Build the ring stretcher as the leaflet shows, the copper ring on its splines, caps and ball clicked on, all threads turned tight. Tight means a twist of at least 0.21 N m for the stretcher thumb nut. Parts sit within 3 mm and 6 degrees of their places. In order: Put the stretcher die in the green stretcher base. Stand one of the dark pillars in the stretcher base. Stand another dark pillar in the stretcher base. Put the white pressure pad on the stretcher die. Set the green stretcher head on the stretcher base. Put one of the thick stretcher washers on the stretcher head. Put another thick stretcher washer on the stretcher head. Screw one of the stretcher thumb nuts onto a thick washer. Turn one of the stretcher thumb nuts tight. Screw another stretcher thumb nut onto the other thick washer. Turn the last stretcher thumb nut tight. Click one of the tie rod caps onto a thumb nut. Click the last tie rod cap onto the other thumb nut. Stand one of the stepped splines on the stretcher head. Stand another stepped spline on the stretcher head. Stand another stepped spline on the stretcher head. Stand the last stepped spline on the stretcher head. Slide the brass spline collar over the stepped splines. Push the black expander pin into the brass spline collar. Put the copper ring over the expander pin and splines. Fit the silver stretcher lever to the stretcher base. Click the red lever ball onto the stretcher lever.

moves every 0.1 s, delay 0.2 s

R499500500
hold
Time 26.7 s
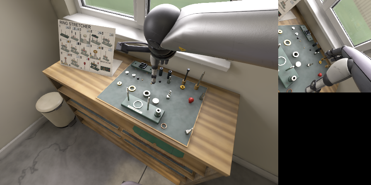C550 R514574330500600500529500596081t513490603i518589604m503590605r489590602e554516250 E517550

Ri501500500r500491501
Rm501500500r500464495
Ri502500500m502500500r502446473
Rr502456456
Rr502479460
hold
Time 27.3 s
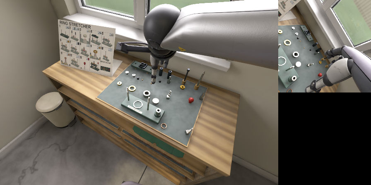C550 R513574330500600500529500596081t513490603i519589604m504590605r489554597e554516250 E517550

hold
Rr500500497
B502503503
B509512512
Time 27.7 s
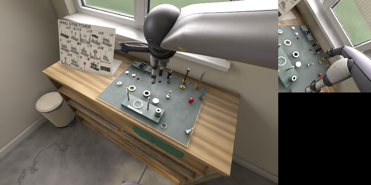C550 R513574330500600500529500596081t513489603i520589604m505590605r491533557e554516250 E517550

B517524524
B524536535
B530545543
B533550548
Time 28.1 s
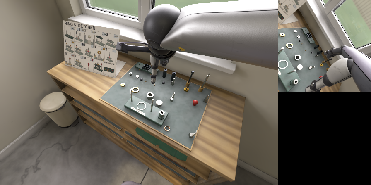C550 R513573331499600501529499596081t513489603i520589604m505590605r491533555e553516252 E517550

B534550550
B532548548
B528542542
B522534533
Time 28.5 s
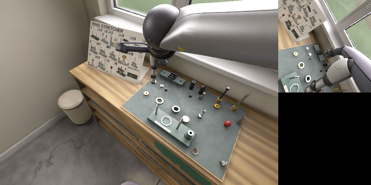C550 R513574330500600500529500596081t513489603i520589604m505590605r491533555e554516249 E517550

B515522522
B507510510
hold
R504498496
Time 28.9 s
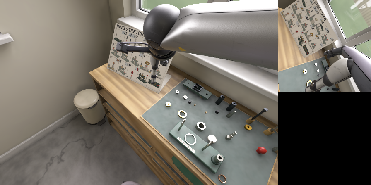C550 R514574330500600500529500596081t513489603i520589604m505590605r491533555e556516248 E517550

hold
hold
hold
hold
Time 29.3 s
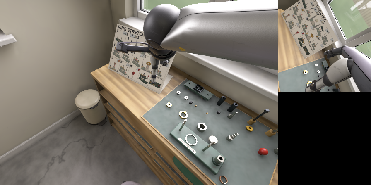C550 R513574330500600500529500596081t513489603i520589604m505590605r491533555e554516250 E517550

hold
hold
hold
R499500500
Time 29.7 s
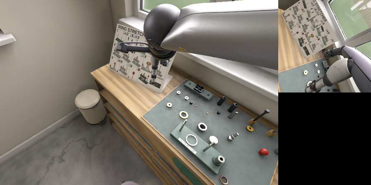C550 R514574330500600500529500596081t513489603i520589604m505590605r491533555e554516250 E517550

R499504500e500504500
R499512500e500513500
R499522500e500522500
R500530500e500528500
R500532500e500530500
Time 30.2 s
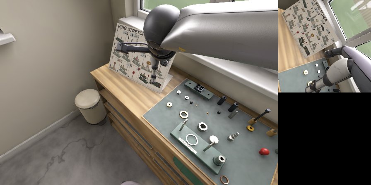C550 R514574330500600500529500596081t513489603i520589604m505590605r491533555e555515250 E517550

R500530500e500530500
R499524499e500527499
hold
hold
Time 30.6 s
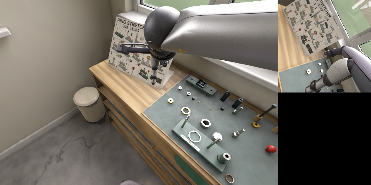C550 R514574330500600500529500596081t513489603i520589604m505590605r491533555e554516250 E517550

hold
hold
hold
E490500
E465501
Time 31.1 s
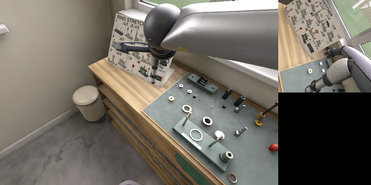C550 R514574330500600500529500596081t513489603i520589604m505590605r491533555e554516250 E517550

E432502
E402504
E388504
E393504
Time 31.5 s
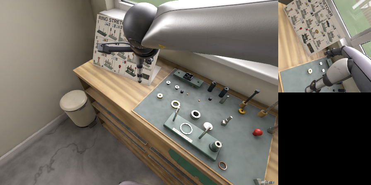C550 R497574331500600500513500599081t513489603i520589604m505590605r491533555e550516259 E507550

E417503
hold
hold
hold
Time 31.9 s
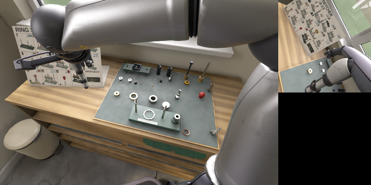C551 R455573321500600500471500596081t513489603i520589604m505590605r491533555e534516277 E483551

hold
hold
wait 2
R507501503500503500500t500506501i500491501m500493500e506502505
R516503507500507500500t500512501i500485501m500488500e512505509
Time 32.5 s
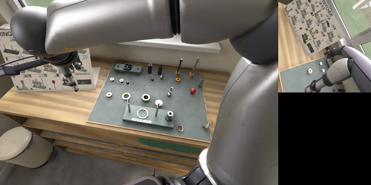C551 R450573319500600500466500594081t513489603i520589604m505590605r491533555e531516279 E480551

R529508512500513500500t500512501m500488500e520508515
R538514517500517500500t500511500i500496500m500489500e524508513
R545519520500520500500t500505500i500497500m500495500
R549522521500522499500t500502500i500499500m500499500e525507508
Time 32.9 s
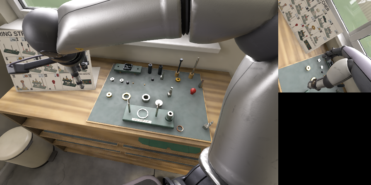C551 R456575322499600500474500597063t513501605i520575605m505578605r491533555e535517281 E480551

R551525522500523499500t500509500i500493500m500496500r500501499e526510510
R552528522500523499500t500502500i500499500m500498500r500501500e524510510
R551531522500522499500t500508500i500497500m500496500r500500499e521509508
R550534521500522499500t500497500i500502500m500501500r500500501
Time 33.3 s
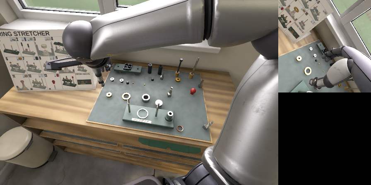C551 R471582329499600500497500600052t513508605i520571605m505573605r491534555e543519284 E480551

R548537520501522500500m500501500
R546540519501521500500
R544543519500520500500
R542547518500519499500
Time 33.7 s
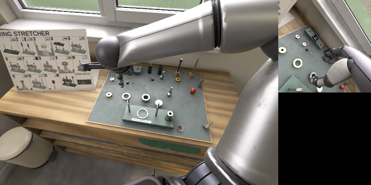C551 R487593335500600500521500598053t513507605i520572606m505572605r491534556e549522287 E480551

R539551517500517499500
R535555514500515499500
R528556511500512499500
R521555508500510500500e485516521
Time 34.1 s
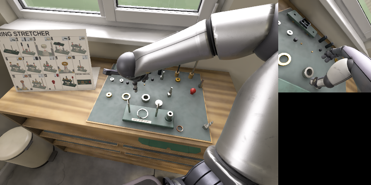C551 R500608341500600500541500591054t513506605i520573605m505573605r491534556e551526291 E480551

R513548505
R506538502
R502524500
hold
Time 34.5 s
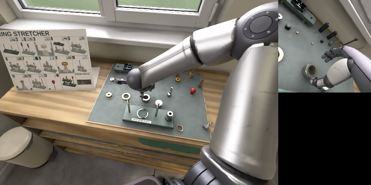C551 R507625344500600499550501587054t513506605i520573605m505573605r491534556e548531297 E480551

hold
hold
hold
hold
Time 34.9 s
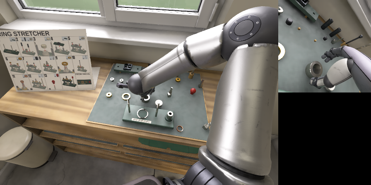C551 R508629344500600500550500586054t513506605i520573605m505573605r491534556e545533300 E480551

hold
hold
R499498499
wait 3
R499506499t500504500i500496500m500496500
R499512499t500505500m500495500
R499515499i500496500m500495500
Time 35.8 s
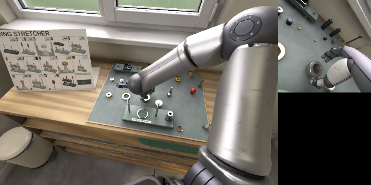C551 R508629344500600500550500586054t513506605i520573605m505573605r491534556e545533300 E480551

R500513499t500504500i500495500m500495500
Rt500504500i500495500m500495500
Rt500504500i500495500m500495500
Rt500504500i500495500m500495500
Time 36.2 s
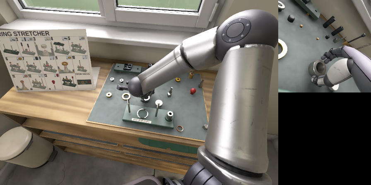C551 R508633344500600500550500586044t513511605i520568606m505567605r491534556e544535302 E480551

R499500499t500504500i500495500m500495500
Rt499500500i500499500m500499500
Rt500504499i500498499m500498499r500500499
Rt501509498i500496499m500496498r500500497
R499498499t501512498i499494499m500494498
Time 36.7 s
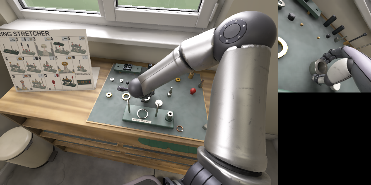C551 R508634344500600500550500586036t512514605i520563606m505562606r491534556e544536302 E480551

R498490498
R498481496t501507499m500496499r500500498
R497474490r500500498
R497472483i500495499r500500498
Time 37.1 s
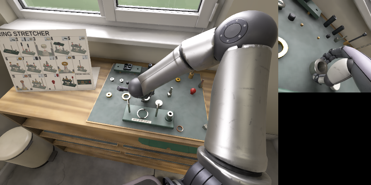C551 R508633344500600500550501586034t513516604i520562605m505562605r491534553e544535302 E480551

R495475471t500509499m500496499r500500498
R492480461t500510498i500494499m500495499r500500498
R491489453t500512498i499494499r500501498
R490496452r500501498
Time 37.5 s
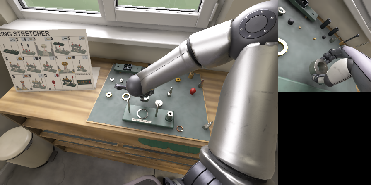C551 R506625338500600500550500586034t513515604i520562605m505561605r491534550e546531297 E480551

R492502458500501499500t501511498r500501498
R493506467
R496505480
R498503489500500500500
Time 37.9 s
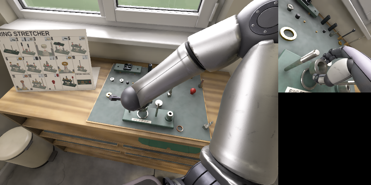C551 R504624324500600500551500586034t513516604i520562605m505561605r491535548e544527294 E480551

hold
hold
hold
hold
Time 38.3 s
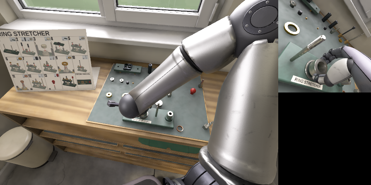C551 R503625320500600500551500586034t513516604i520562605m505561605r491535547e542526294 E480551

R499500500
R499502500
R500504500
R500506499
R500507499
R499508499
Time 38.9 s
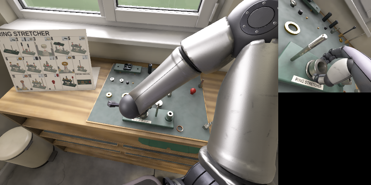C551 R503626321500600500551500586034t513516604i520562605m505561605r491535547e541526294 E480551

hold
hold
hold
hold
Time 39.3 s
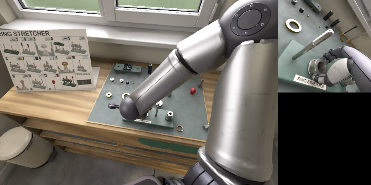C551 R503629320500600500551500586034t513516604i520562605m505561605r491535547e540528296 E480551

R500500500500501500500t500506499i500497499m500497499
Rt500499500i500499500m500499500
R500500500500502500500t500498500i500502500m500502500
R499500499500502500500t500498500i500503500m500503500
R499500499500503500500t500497500i500504500m500505500
R499498499t500493500i500508500m500509500r500499502
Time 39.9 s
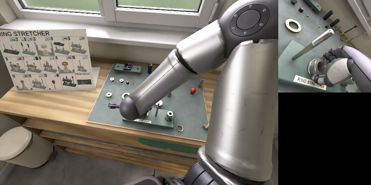C551 R503629321500600500552500586036t513513604i520563605m505562605r491535547e540528296 E480551

R499491499t500494500r500499504
R500484500t500496500r500498505
R500482504r500499505
R501484511r500500504
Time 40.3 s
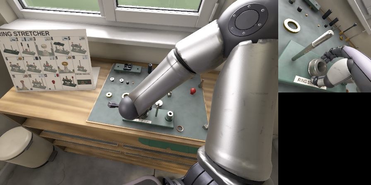C551 R503628321500600500554500584049t513508604i520570605m505570605r491534549e539528296 E480551

R503487524
R505488537
R507489551500499500500r500500501
R508488561
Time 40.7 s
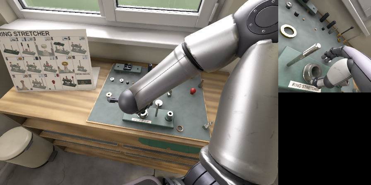C551 R504623324500600500554500584052t512507604i520571605m505572605r491534555e543526293 E480551

R509488568
R510488572501499500500
R510488574
R510489574501499500500
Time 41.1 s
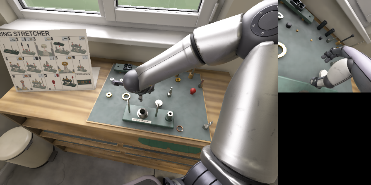C551 R506620341500600499553501585052t513507604i520571605m505572605r491534555e547529295 E480551

R510490574
R510490573501498500500
R510491570
R509492565
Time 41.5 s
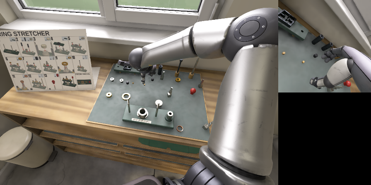C551 R510616367500600499552501585052t513507604i520571605m505572605r491534555e546537303 E480551

R507494554
R505497542
R502504527501499500500
R502510516
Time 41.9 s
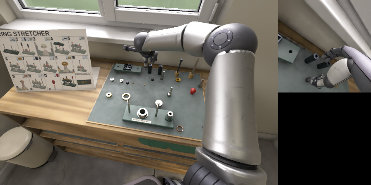C551 R513614385500600499551501586052t513507604i520572605m505572605r491534555e543543307 E480551

R503516510
R505517508
R504513505
hold
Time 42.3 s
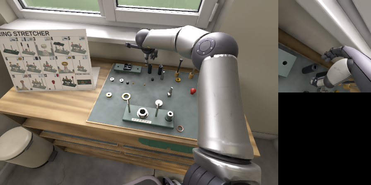C551 R514617393500600500551500586052t513507604i520572605m505572605r491534555e541549311 E480551

R501503500
hold
hold
hold
